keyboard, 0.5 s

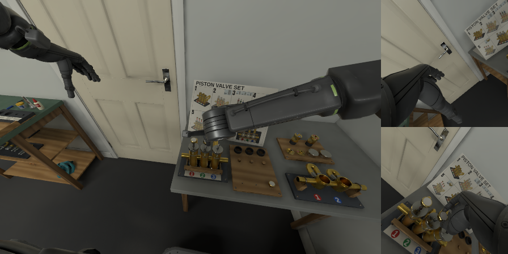R 61 386 330, -1 100 0, 9 0 100, 5, tips 6 30 102, 14 57 105, 6 38 52, -9 36 47, -18 35 42. L -303 176 361, 0 100 0, -15 0 -99, 81, tips 13 10 103, 18 -89 104, 3 -90 105, -11 -90 102, -24 -88 86. Base. Camera 561, 0 68 73, 100 0 0

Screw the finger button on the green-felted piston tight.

R> d2 r1 e4 x5 thumb -2 0 1 index -1 1 3 L> d3 r1 B 0 -1 -0.1
